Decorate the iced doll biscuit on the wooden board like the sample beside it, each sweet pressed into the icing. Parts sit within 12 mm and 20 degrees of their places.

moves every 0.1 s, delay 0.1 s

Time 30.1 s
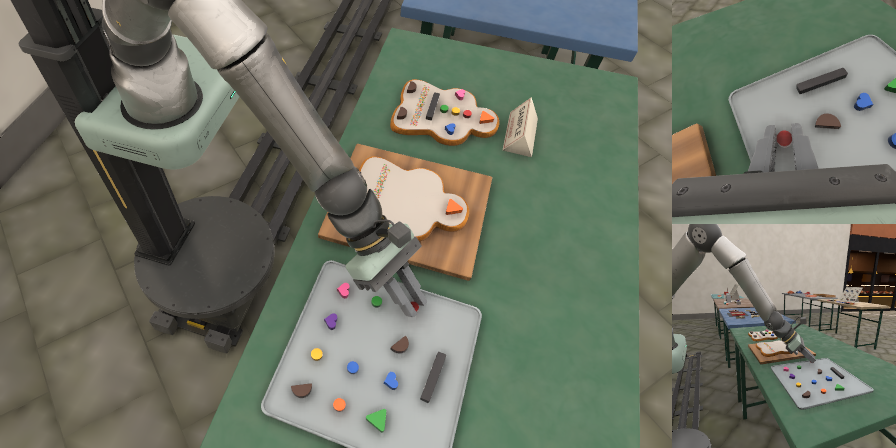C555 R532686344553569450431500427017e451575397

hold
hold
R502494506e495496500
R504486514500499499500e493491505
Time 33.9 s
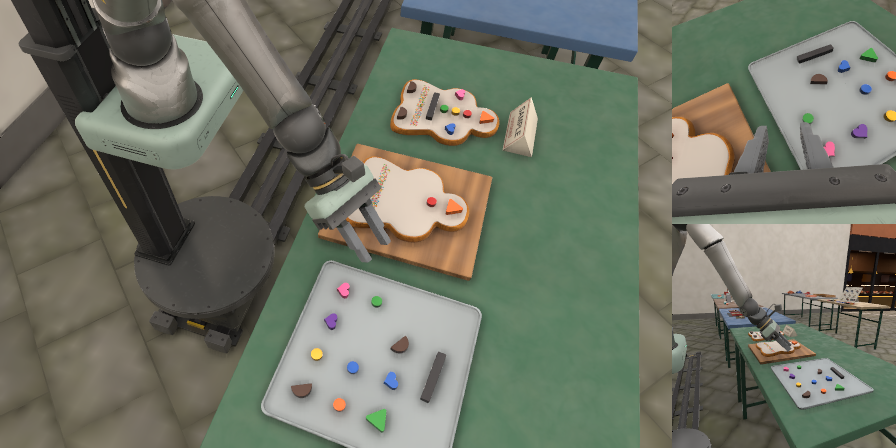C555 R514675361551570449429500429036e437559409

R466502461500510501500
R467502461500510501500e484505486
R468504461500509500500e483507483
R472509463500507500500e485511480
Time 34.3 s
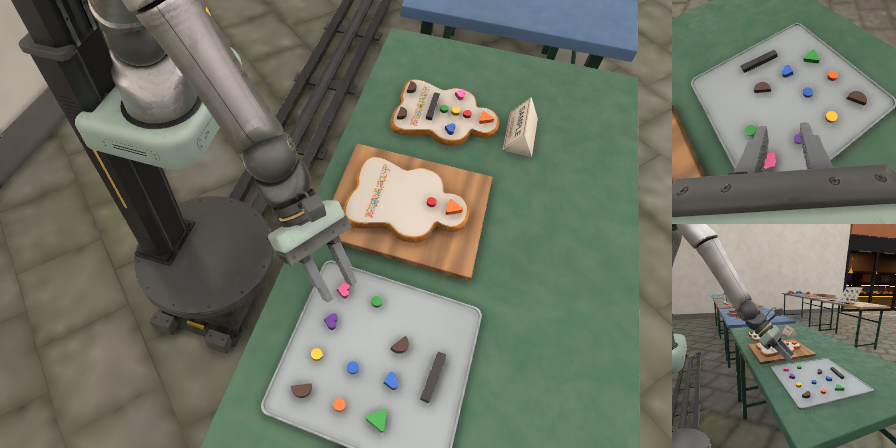C555 R499676344542571443419500441036e430561404

R479514468500504500500e485516476
R489515477500502500500e490516478
R498514489e497513484
R502508497e501507492
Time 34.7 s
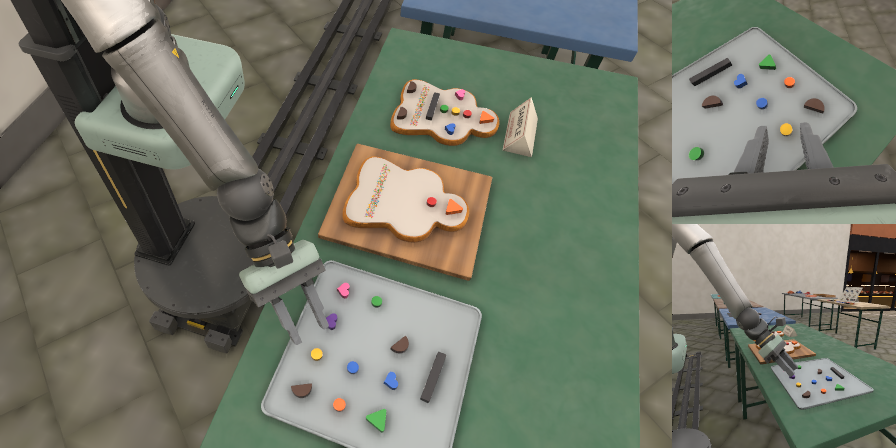C555 R490682330538571440415501447036e424567395

Re500502498
hold
hold
R502504497
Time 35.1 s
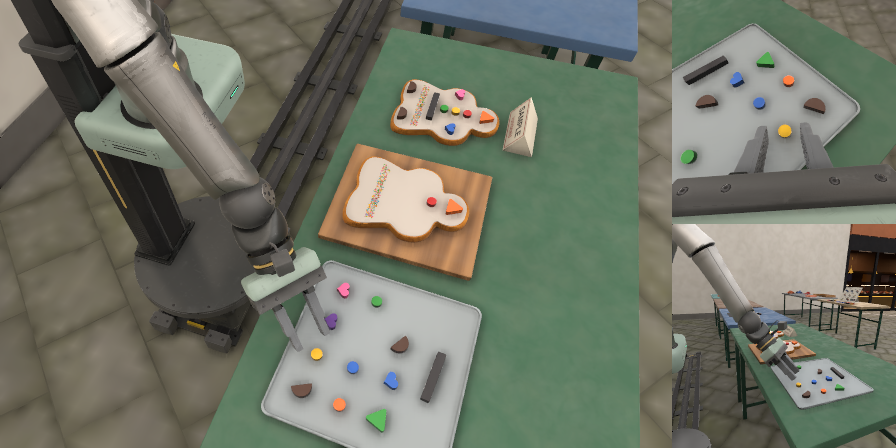C555 R490684329538571440415501447036e424568393

R504509494
R506514493
R506515493
R504512495
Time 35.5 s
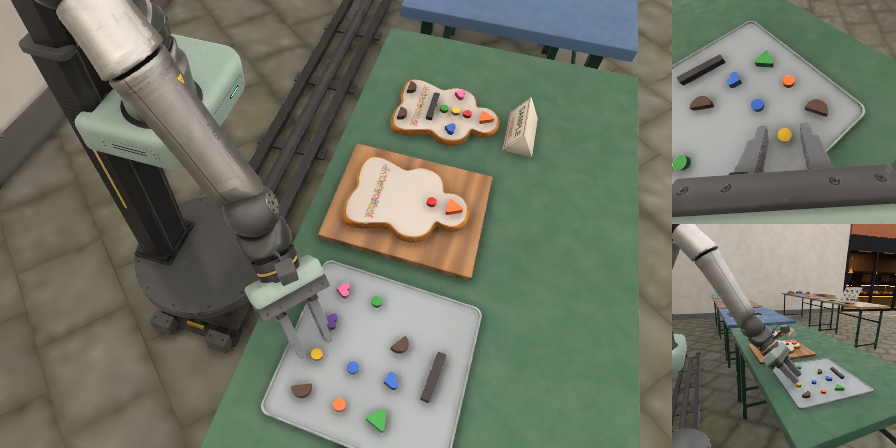C555 R492687327538571440415501447036e426572389

R501508498
R500504499
hold
hold
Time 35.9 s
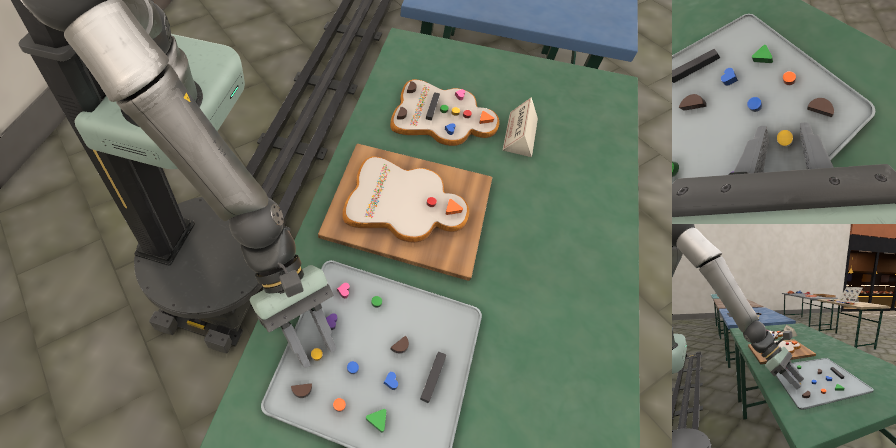C555 R493691325538571440415501447036e427575386

R501500500500500500477
hold
R500500500
hold
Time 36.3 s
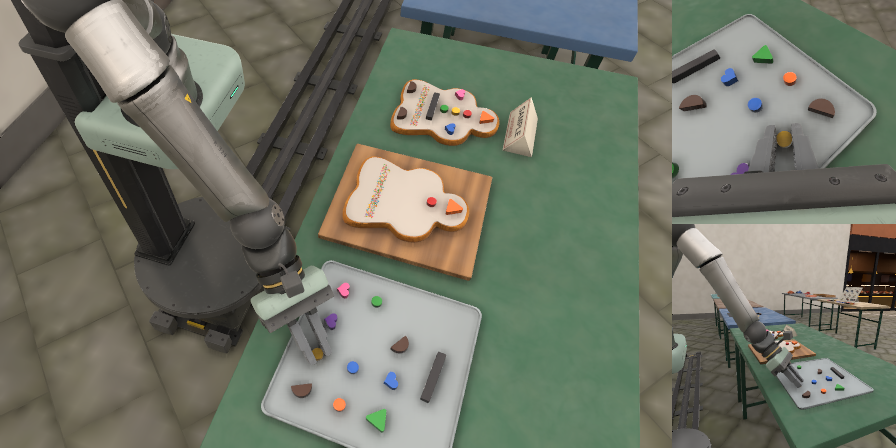C555 R493691325538571440415501447017e427575386

R500499500
R500493501500500500495
R500487501
R501485502
R502487502
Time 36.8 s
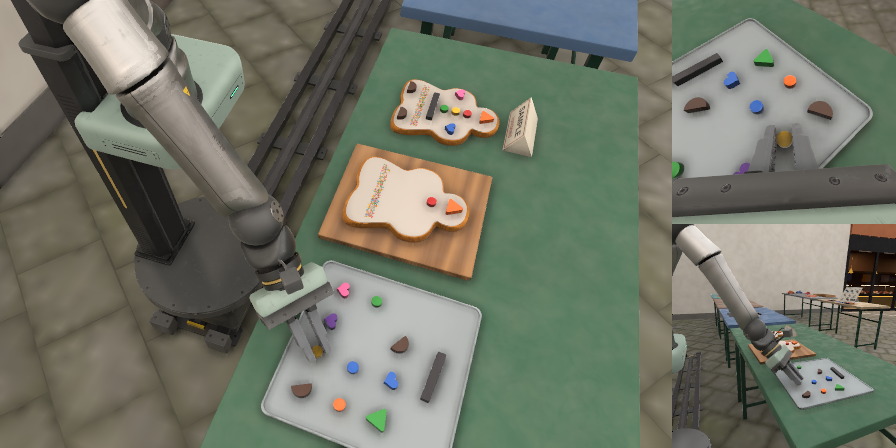C555 R493688325538571440415501447017e427573388

R501492501
R500498501
hold
hold
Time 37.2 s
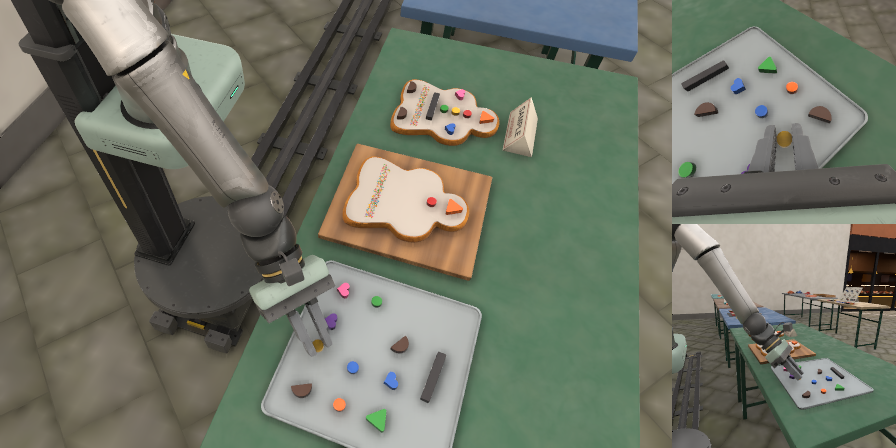C555 R493685326538571440415501447017e427570391

R503494505
R507487511
R513481520500497501500
R518478528500495501500
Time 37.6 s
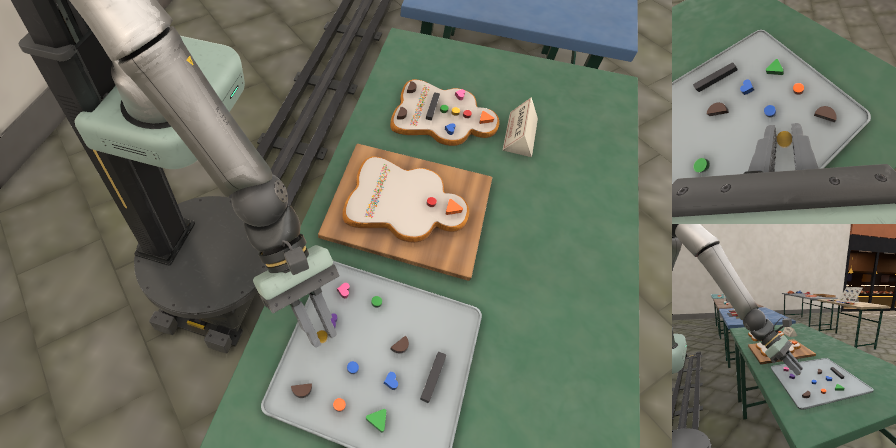C555 R496681330538571441416500446017e428568394

R523480536500493500500
R527486541500490500500
R528493543500489500500
R529498544500489500500
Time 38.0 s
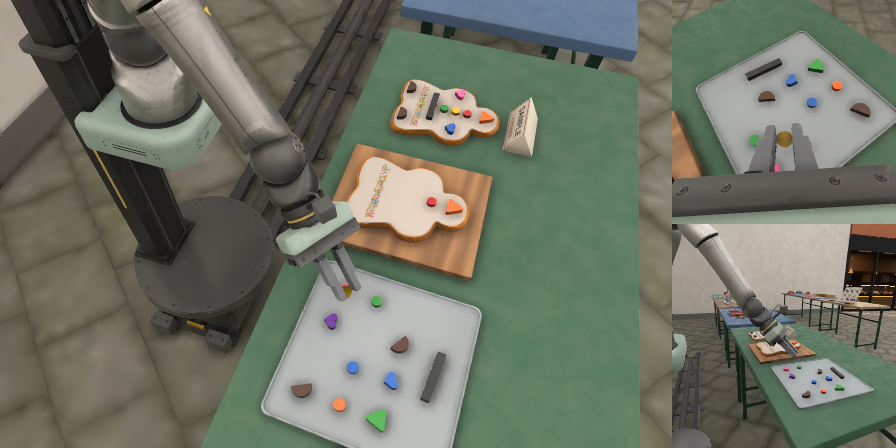C555 R506673346545571446423500436017e431561404

R528500544500489500500
R528501544500490500500
R528501545500490500500
R528501545500489500500
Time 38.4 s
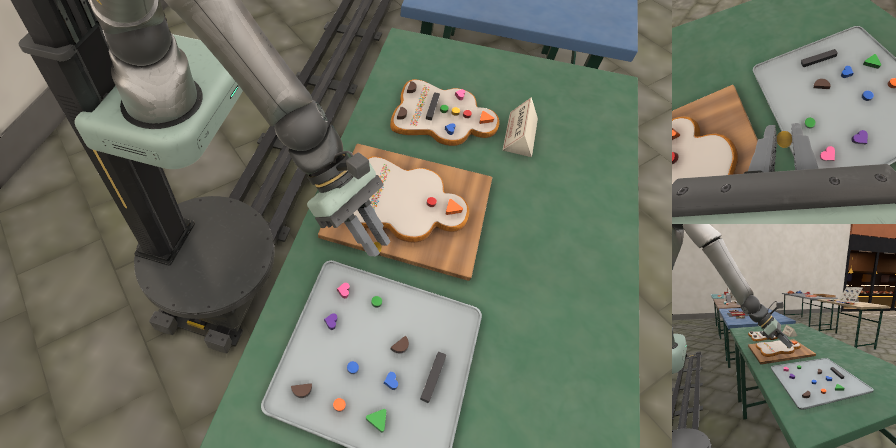C555 R519673366553571453434499425017e435559408

R528500544500489499500
R528502544501490500500
R528504544501493500500
R526508541500496500500
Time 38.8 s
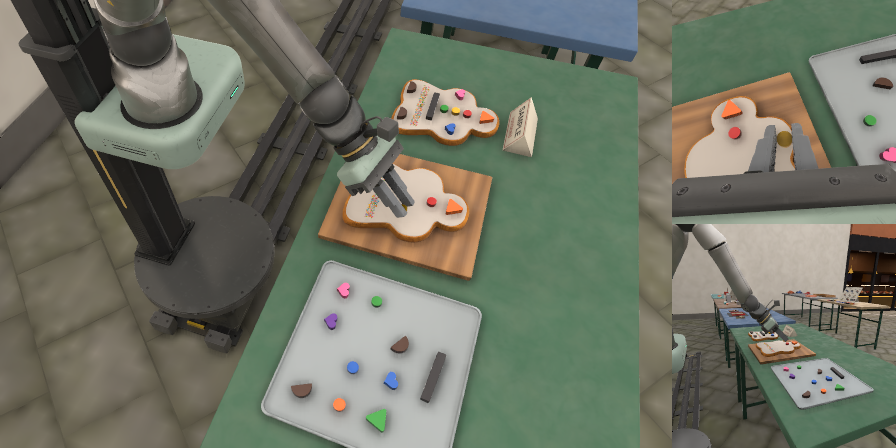C555 R531674386559571462447500415017e441559412

R521516530
R515522519
R508520509
R503514503
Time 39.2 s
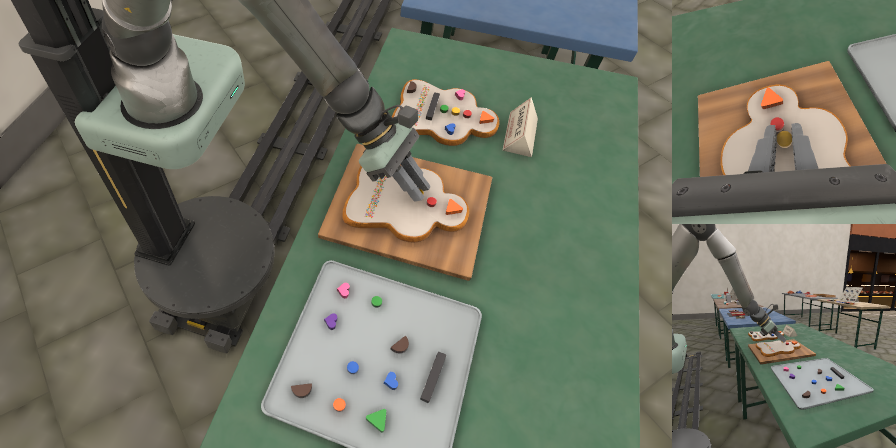C555 R539681398560571464448500414017e452564412

R500507499
R500503499
hold
hold
R499500500
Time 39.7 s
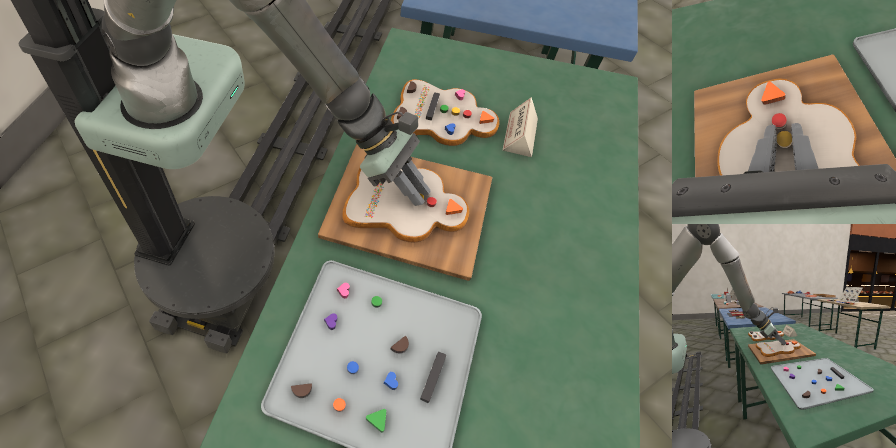C555 R540684398560571464449500414017e455568409

hold
hold
hold
R500500500500500500511
hold
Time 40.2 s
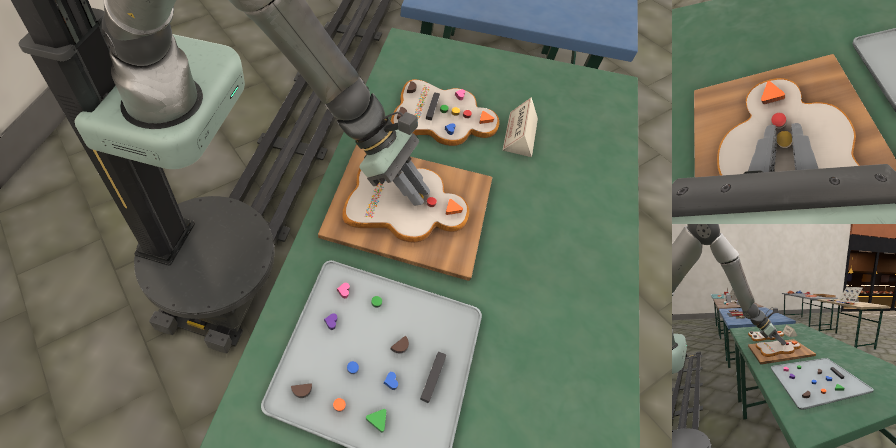C555 R539684398560571464449500414017e455567409

hold
hold
R500496500
R499488500
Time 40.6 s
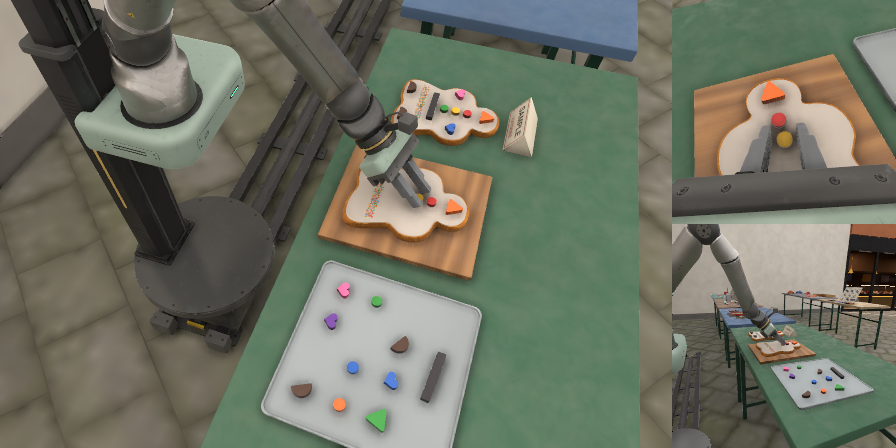C555 R539684398560571464448500414028e455567409

R492482496500499500500
R483478487500497500500
R475481477500494500516
R470491470500492501500
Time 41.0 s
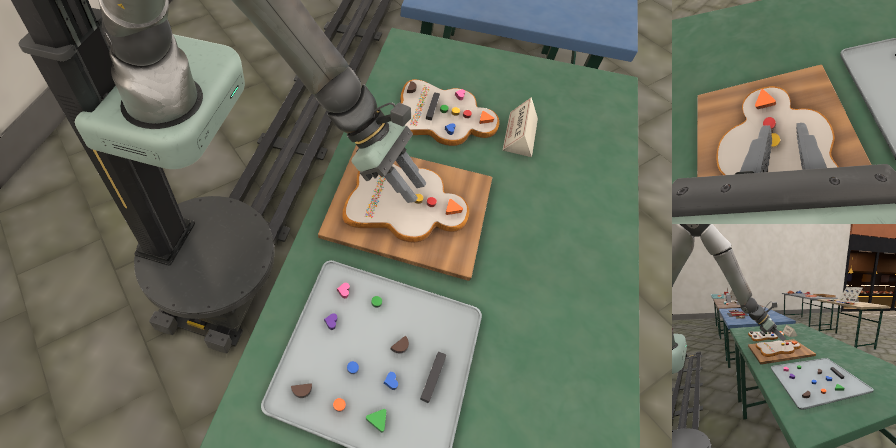C555 R534676394562571465451500413028e448562412

R468499466500490501500
R467502465500489500500e448511462
R467503465501489500500e441519457
R467502464501490500500e440522463
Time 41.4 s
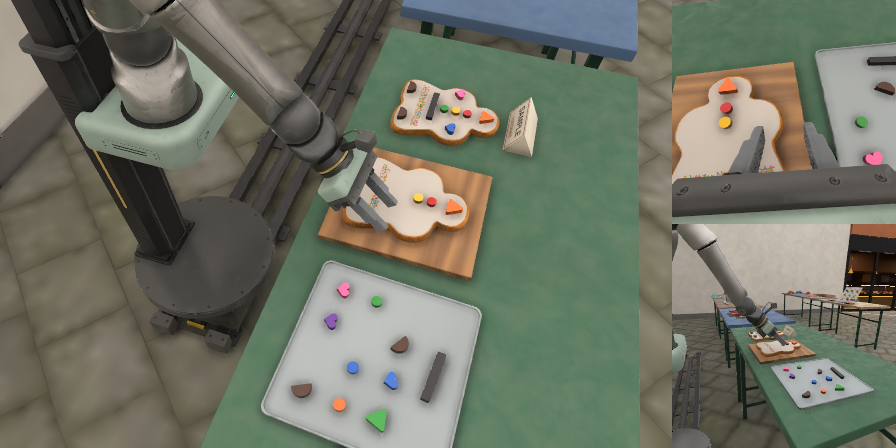C555 R520675379565572475465499406044e429562402

R467502464500490500500e444522471
R467503464500489500500
R470507466500490500500
R475512469500493500500
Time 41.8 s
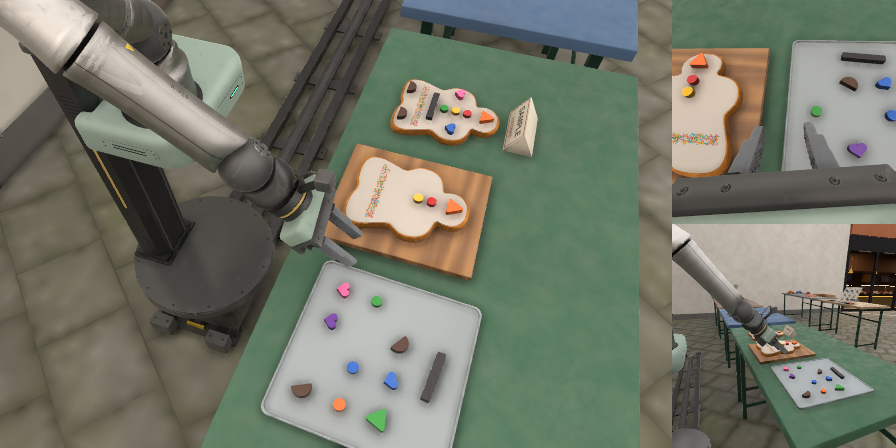C555 R506676363568572486481499402044e404571389

R485516476501496501500
R497516488500498500500
R503512497500499500500
hold
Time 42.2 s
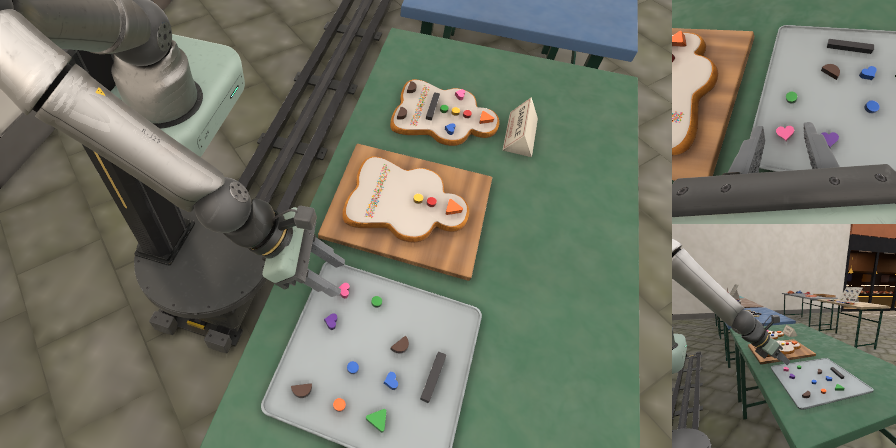C555 R501683355569572491487500401044e397579383

R501501500
hold
hold
R503504499
R507509499
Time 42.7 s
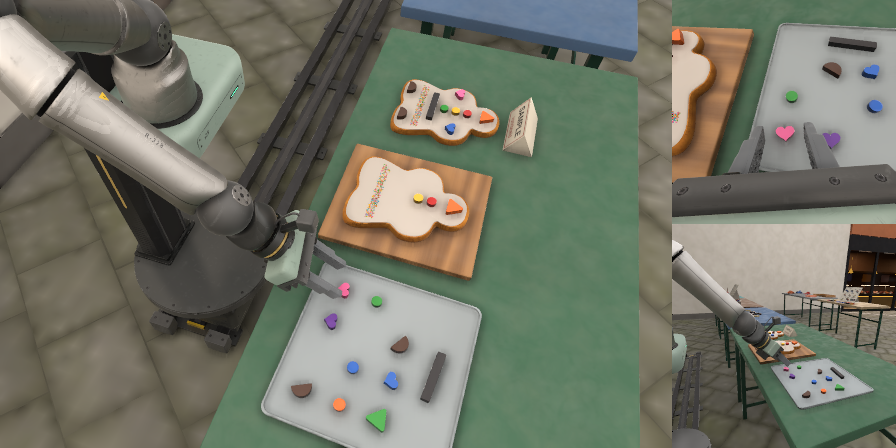C555 R501684355568572491487500401044e398580382

R509513499
R509514499
R507512499
R504509499
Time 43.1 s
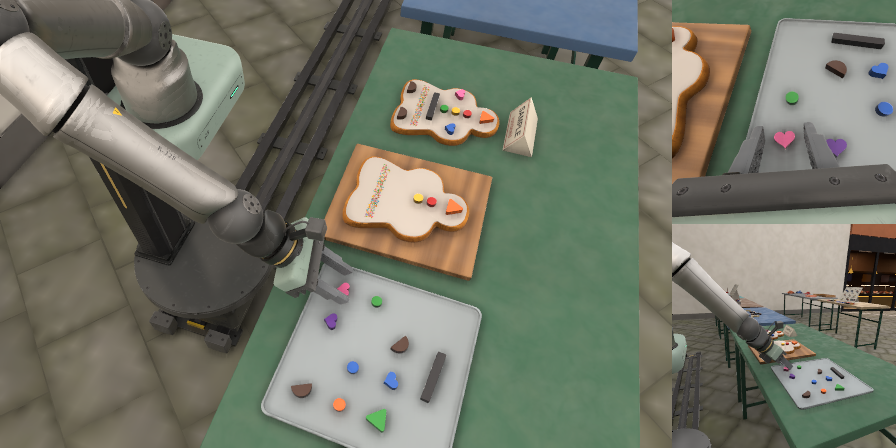C555 R505689354569572491487500401044e401584378

hold
R500501500
R500500500500501500477
hold
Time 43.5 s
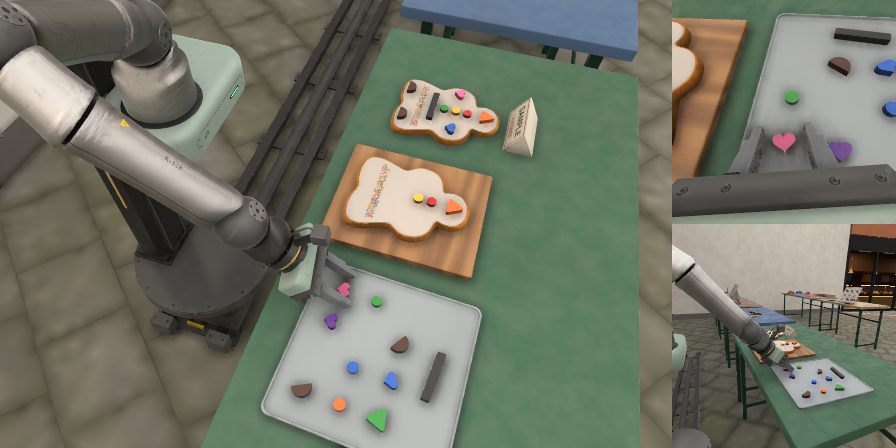C555 R506691354568572491487500401044e402586377

hold
hold
R500499500
R500493501500499500495
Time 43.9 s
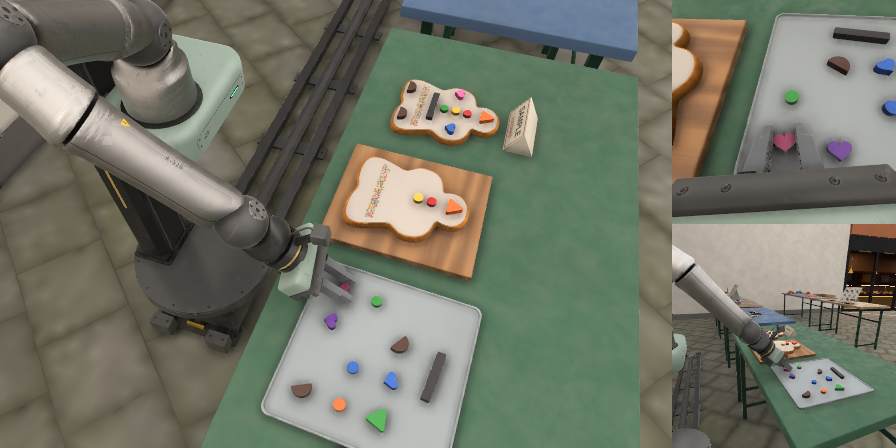C555 R506691354568572490486500401024e402586377

R501487501
R501485502
R501487502
R501493502
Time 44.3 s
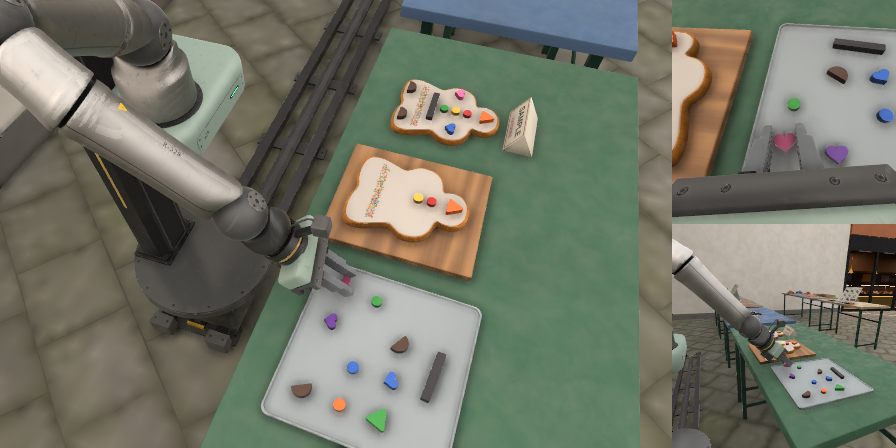C555 R506686355568572491487500401024e402582379

hold
R500500500
hold
R500499500
R503494504
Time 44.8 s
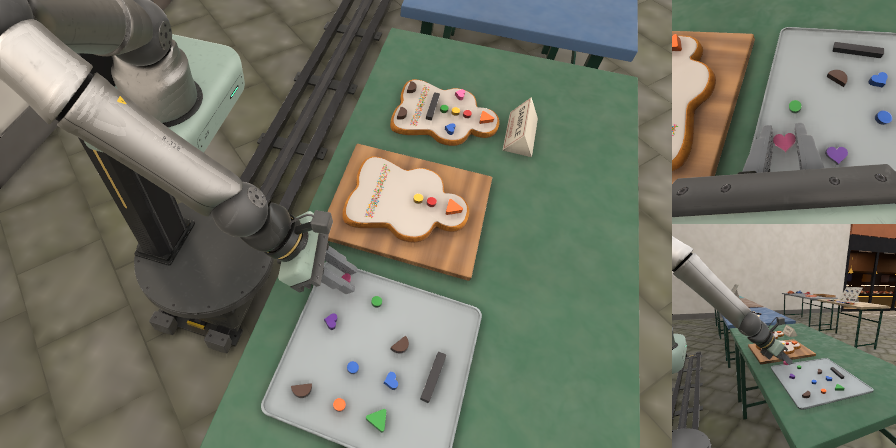C555 R506685355568572491487500401024e402581380

R507488510500501500500
R513481519499502500500
R519477526500503500500
R523480533500504500500e519480517
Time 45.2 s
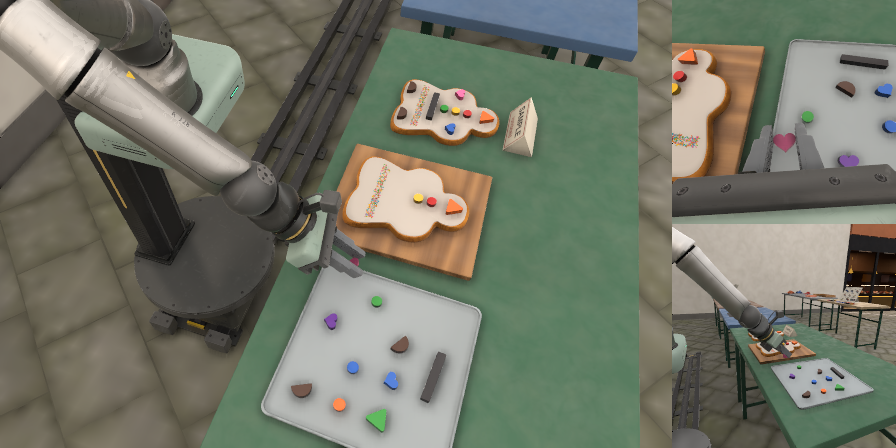C555 R510678361568572489485500401024e405576384

R525486537500504500500e519487512
R526493539500505500500e521494507
R527498540500505500500e524499503
R527500541500505500500e528501501
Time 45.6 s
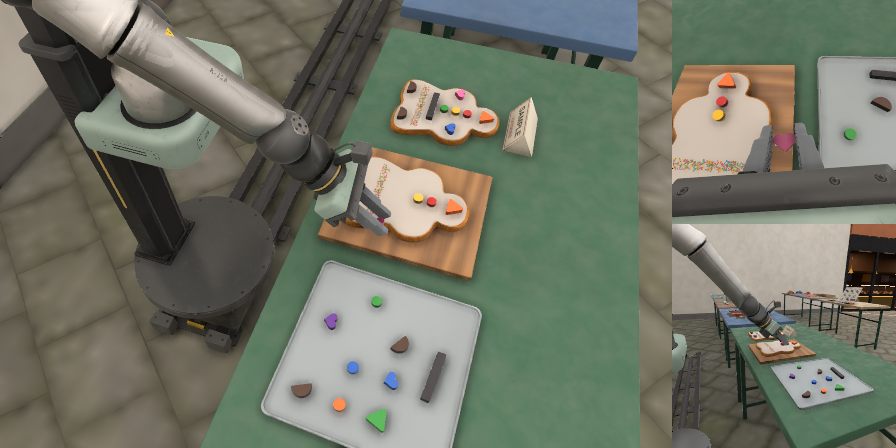C555 R522673378567572484478500403024e414570390

R527501540500505500500e531502502
R528501540500505500500e534503504
R527502540500505500500e536504506
R527504540500504500500e538508504
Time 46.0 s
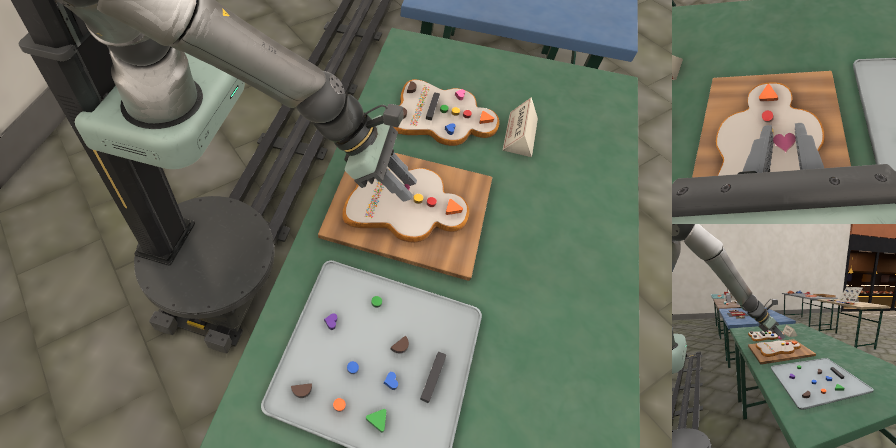C555 R534673396566572479470500405024e428570391

R526509538
R521517528500501500500
R514522516
R507519507
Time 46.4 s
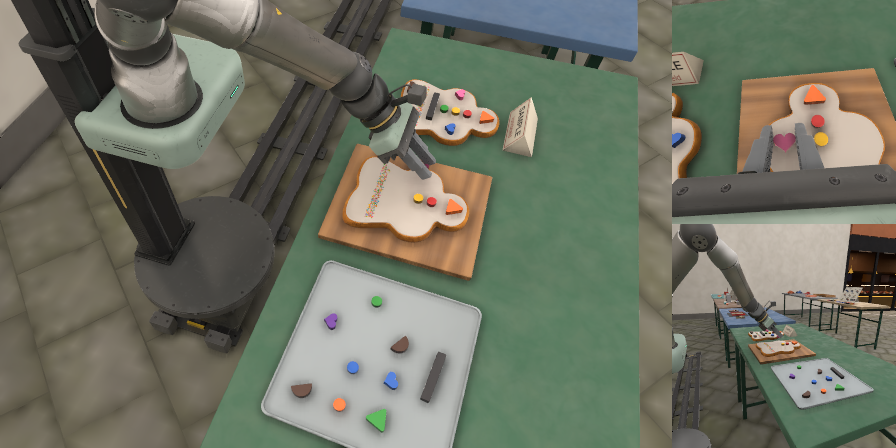C555 R544679410565572477467499406024e444576392

R502513502
R500507500
R500503499
hold
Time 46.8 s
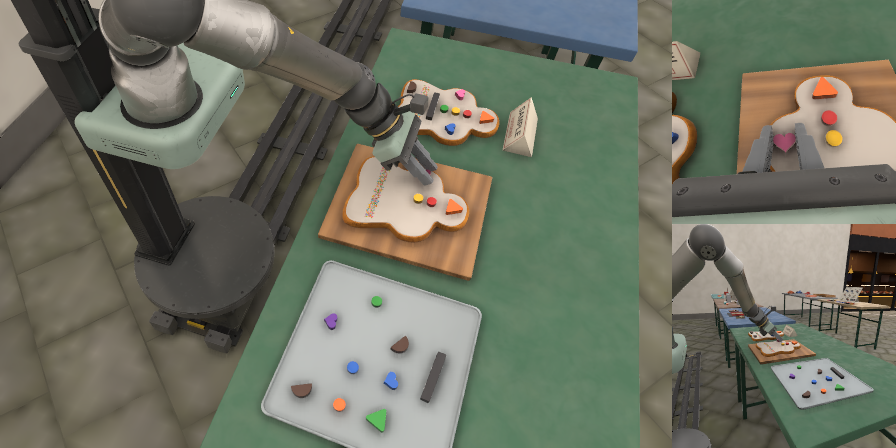C555 R545684411565572477467500406024e449582389

hold
hold
R500500501500500500511
hold
R500500500
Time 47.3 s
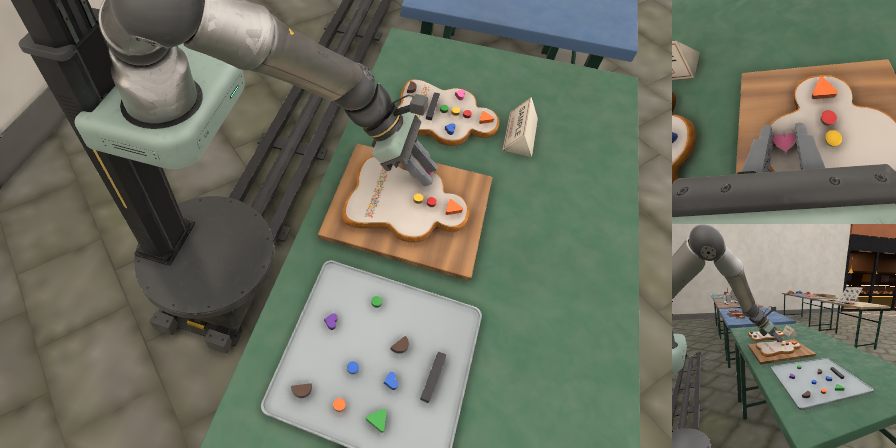C555 R545684411565572477467500406035e449582389

hold
R500499500
R499492500
R497484498
R492479487e480481507
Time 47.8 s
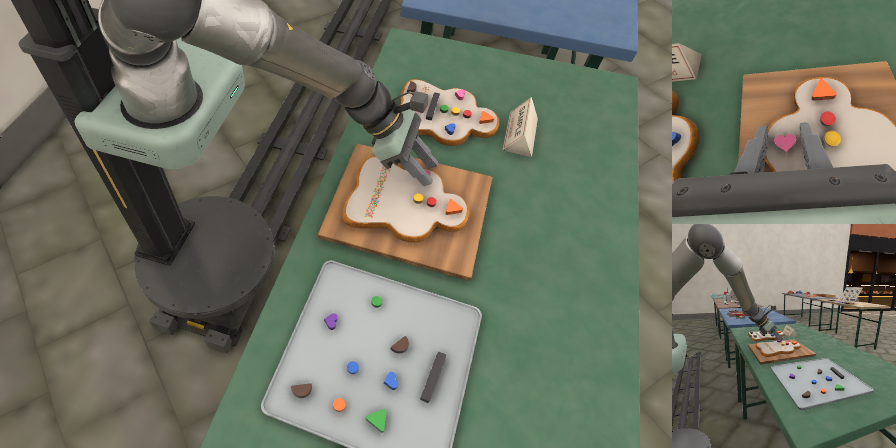C555 R544682411565572477467500406035e448581390

R488478474500501500504e472481505
R486485461500503500500
R486495454500504499500
R485500451500505499500
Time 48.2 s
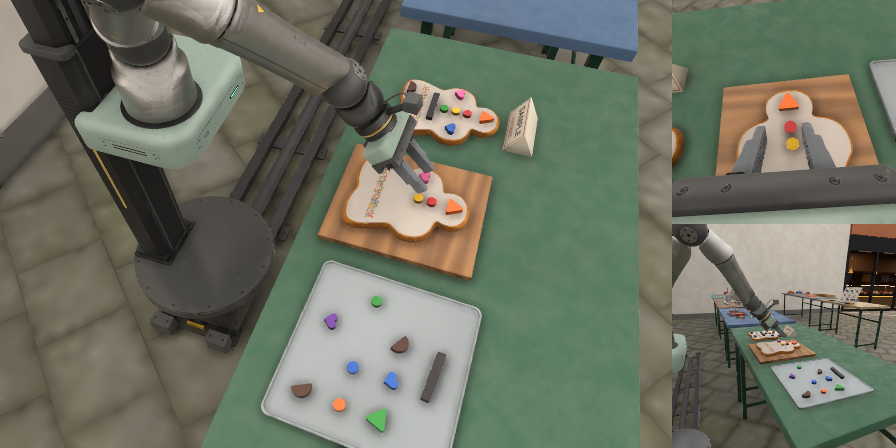C555 R539674398565572475464499407039e438573392

R484501451499505499500
R485501452499505499500e480505490
R485502451500506499500e481506489
R485502451500506499500e484506491
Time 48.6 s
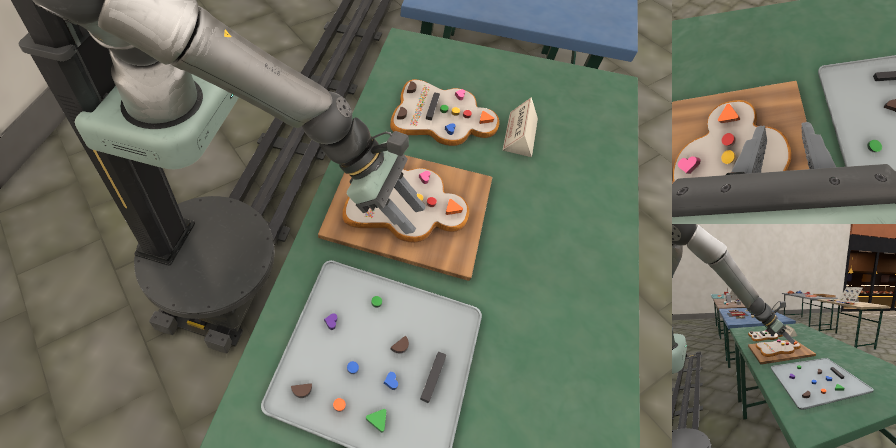C555 R532675376564571470457500410039e428574388

R485502452499505499500e486505493
R485501452499506499500e487506493
R485501451499506499500
R485502451499505499500
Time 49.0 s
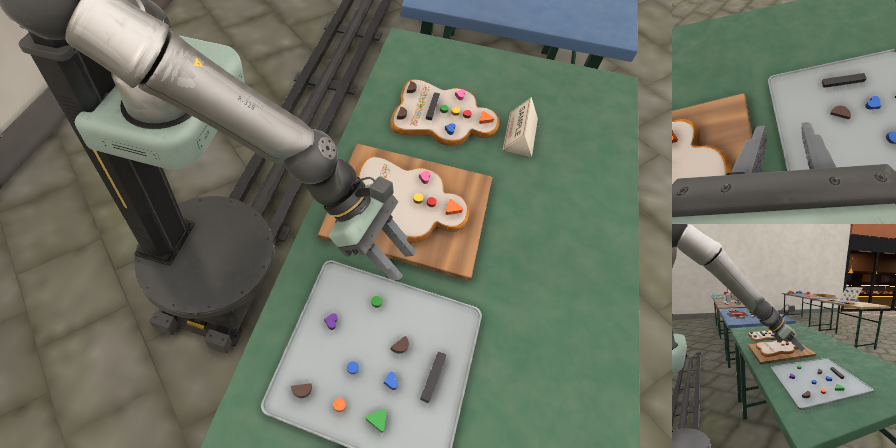C555 R526675354562570463449500414039e422576385

R485502451499506499500
R485501451500506499500
R486503452500505499500
R489509457499504500500
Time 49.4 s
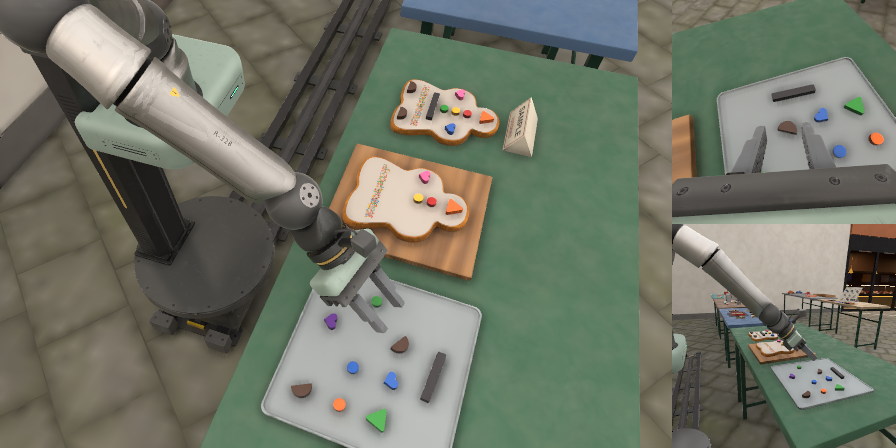C555 R519676332559569458442500418039e419579382

R494514463499502500500
R500515476
R502514489
R502508497
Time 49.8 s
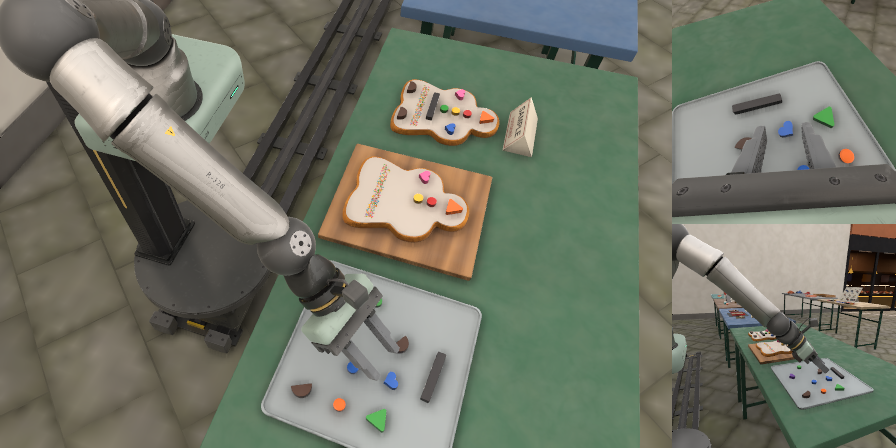C555 R517682319559568456440500420039e420585378

hold
hold
R503504498
R506509496
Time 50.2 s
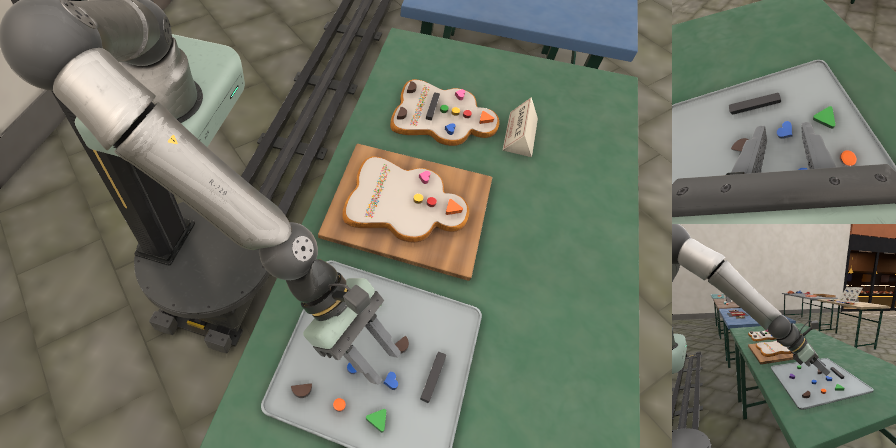C555 R518684318558568456440500420039e421587376

R508513495
R508514495
R506513496
R503509497
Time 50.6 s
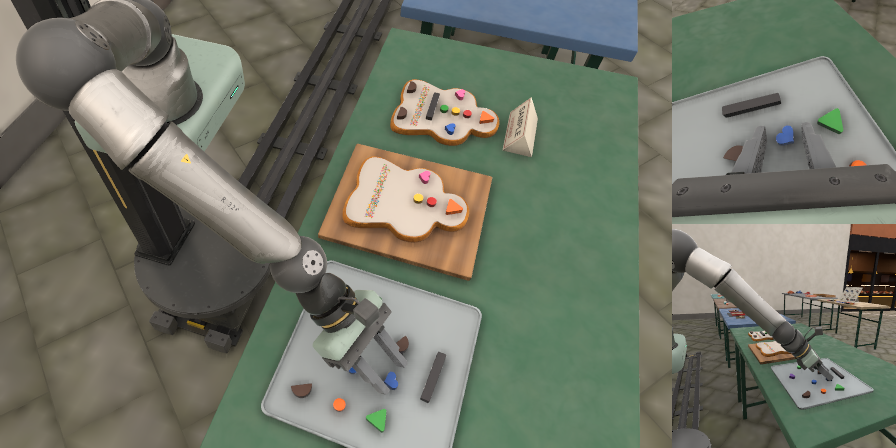C555 R521689316558568456440500420039e423592374

R501504499
hold
hold
R500500500500500500477
hold
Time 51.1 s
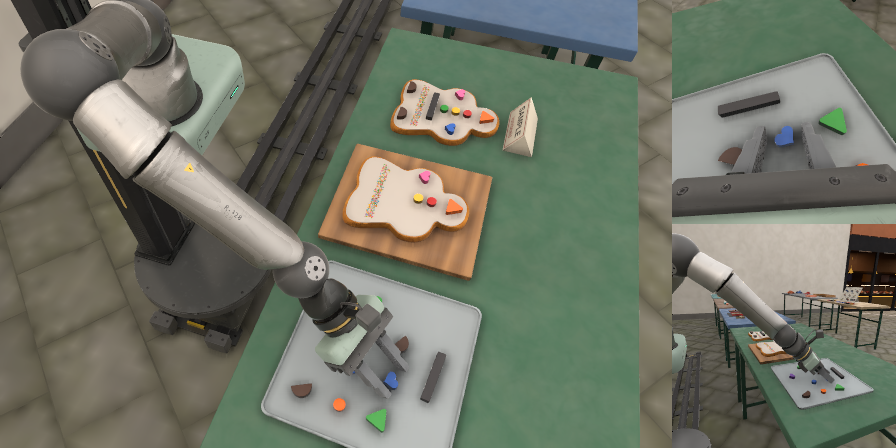C555 R522691315558568456440500420039e424595372

hold
hold
R500499500
R500493501500500500495
R500487502
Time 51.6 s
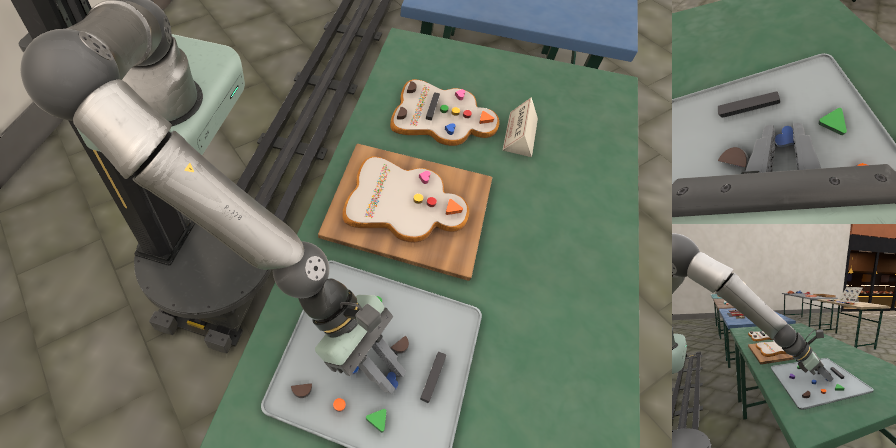C555 R522691315558568456440500420020e424595372

R501485502
R501487503
R500493502
hold
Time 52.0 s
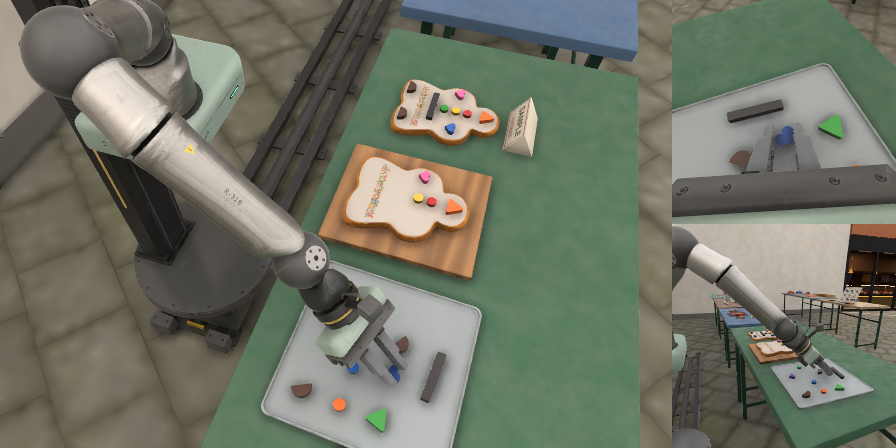C555 R522685316558568456440500420020e425589376

hold
R500499500
R500498501
R501494506
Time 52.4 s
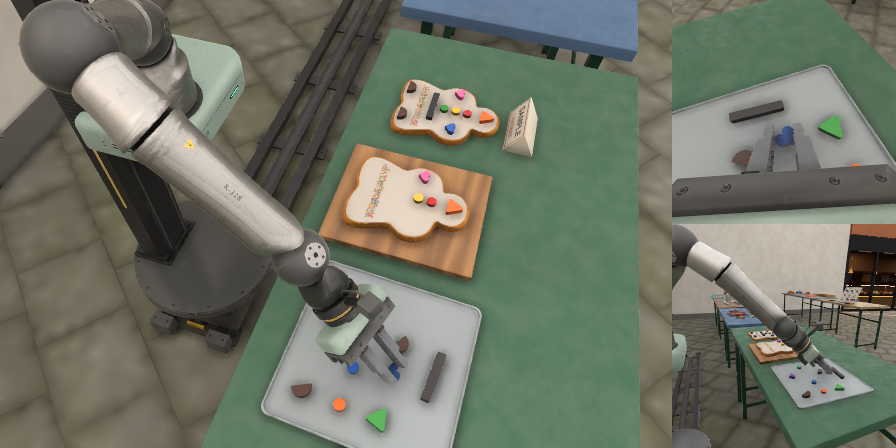C555 R522684317558568456440500420020e425588376

R503488512500501500500
R504481522500505500500
R506477532500508500500
R507480540501511500500
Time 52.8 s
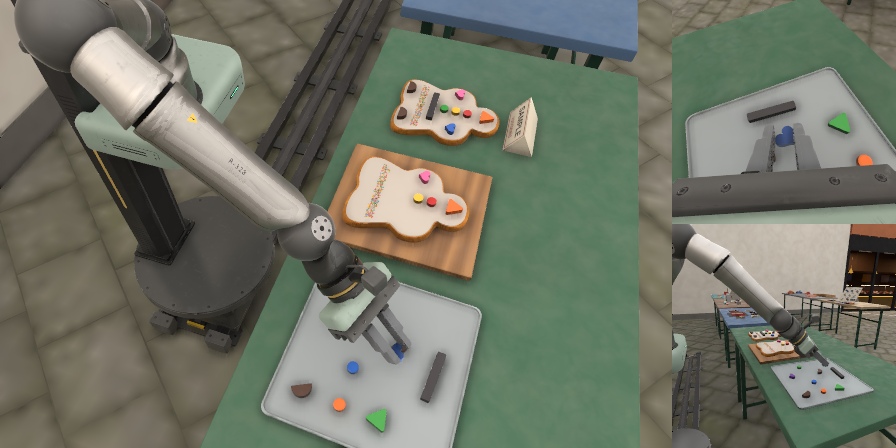C555 R523678324556568453436500423020e425583380

R508487545501513500500e510483516
R509494548500513500500e514489513
R508498548500514501500e521492513
R509500548500514501500
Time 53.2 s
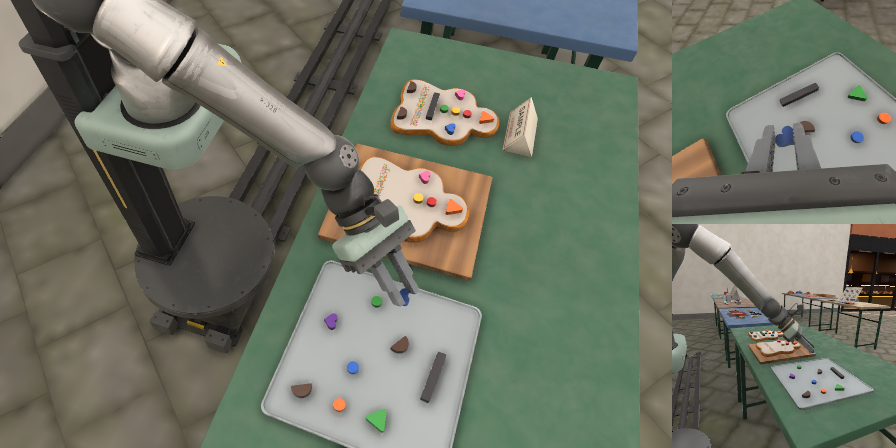C555 R527673344547568444423500436020e429575387

R509501548500514500500
R509502549500514500500e530499514
R509502549500513500500e531502513
R509504548500511500500e531504513
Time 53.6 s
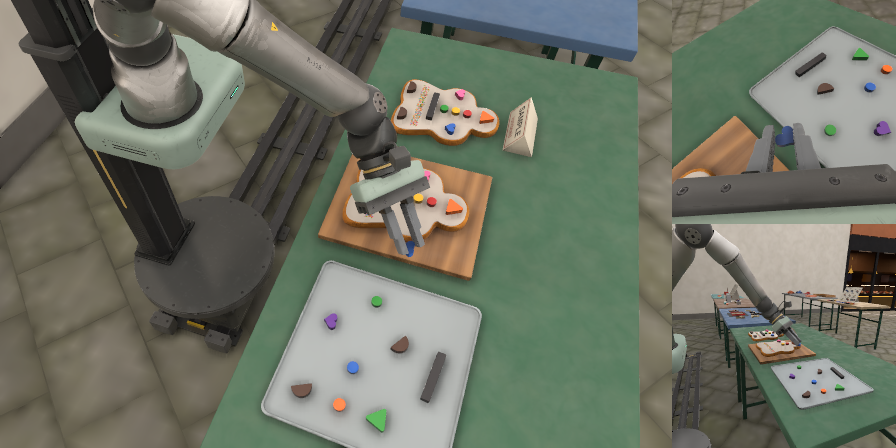C555 R530673366534568435411500454020e442573393

R509509546500507501500e530507511
R507517535500504501500e527513505
R505523521
R503521508
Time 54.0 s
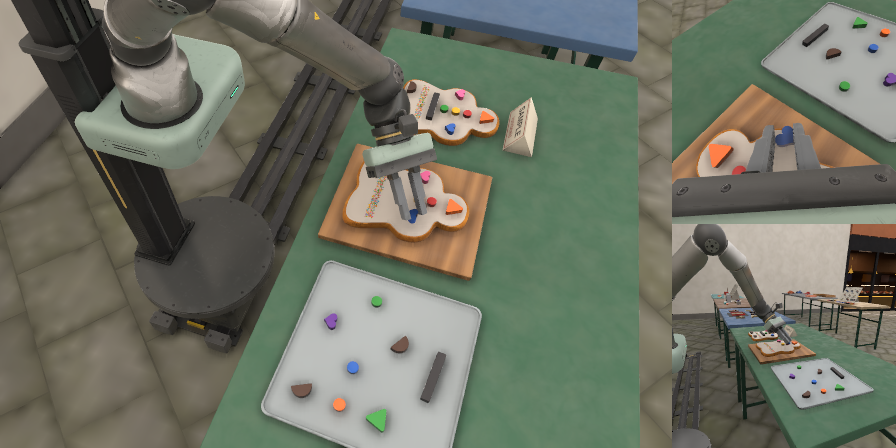C555 R534679383527568432407500463020e455577398

R501513502
R500507500
hold
hold
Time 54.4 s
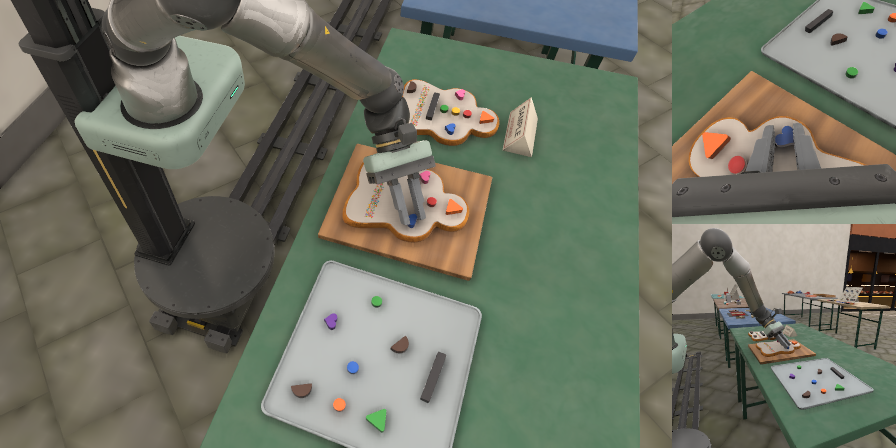C555 R534684385527568432407500463020e459581397

R500500499
hold
hold
R500500500500500500512
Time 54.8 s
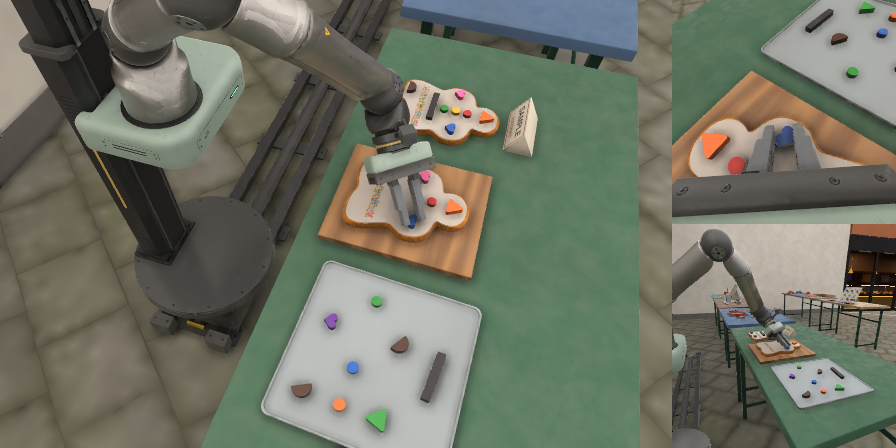C555 R534684384527568432407500463020e459581397

hold
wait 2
R500499501
R499492501
R497483500500499500500
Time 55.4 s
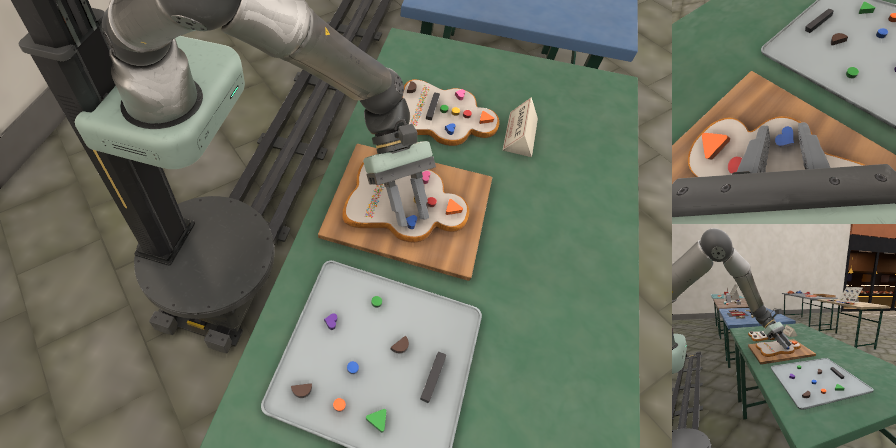C555 R534684384527568432407500463032e459581397

R490479489501495500500e474481500
R482479477501491500504e461478496
R476488466501488501500e455481493
R474497462502486501500e455487490
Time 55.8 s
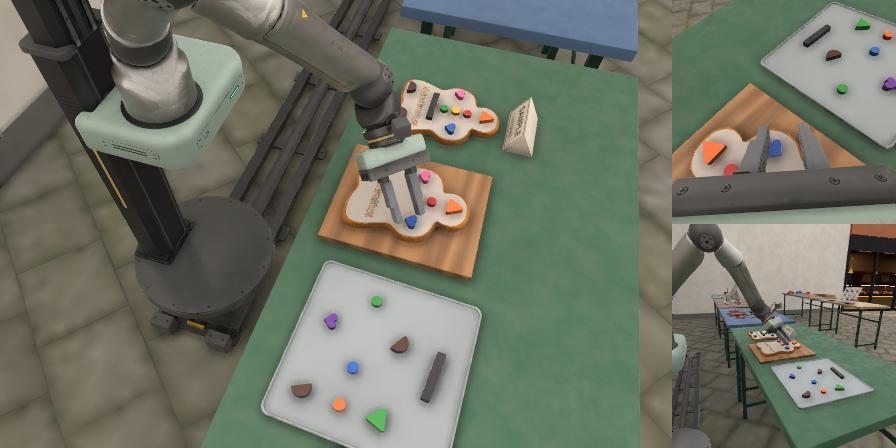C555 R530676379531569435410500457034e449574397

R473503459502486501500e456492488
R474505460501486501500e459498488
R478510462501487501500e465505485
R483515466501489500500e474511482
